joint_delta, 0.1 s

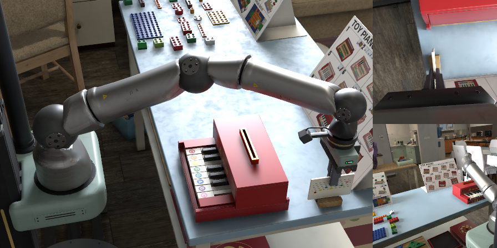R joints 4 64 -58 46 50 88 -39, 678 -270 79, 0 1 -100, 4 100 1, 4. Torso joints 356. Base. Camera 122 -1170 1059, 17 76 -63, 98 -22 -1

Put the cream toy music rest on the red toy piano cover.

R509476499469487540531496 B500500500
